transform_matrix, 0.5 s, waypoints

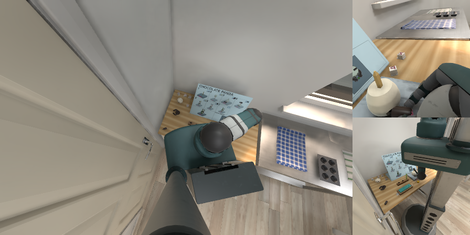R 167 -200 40, 67 -28 -69, -46 -88 -9, 5, tips 15 33 125, 16 61 125, 7 44 65. Base. Camera -5 163 1027, 36 -6 -93, -17 -98 0
matrix: 0.589 -0.459 0.665 0.167 -0.377 -0.884 -0.276 -0.200 0.715 -0.089 -0.694 0.040; gripper: 0.005; thumb: 0.015 0.033 0.125; index: 0.016 0.061 0.125; middle: 0.007 0.044 0.065
base: 0.000 0.000 0.000

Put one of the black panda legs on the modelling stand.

matrix: 0.592 -0.455 0.665 0.169 -0.374 -0.886 -0.274 -0.202 0.714 -0.087 -0.695 0.039; gripper: 0.000; thumb: 0.015 0.039 0.123; index: 0.016 0.057 0.124; middle: 0.007 0.044 0.067
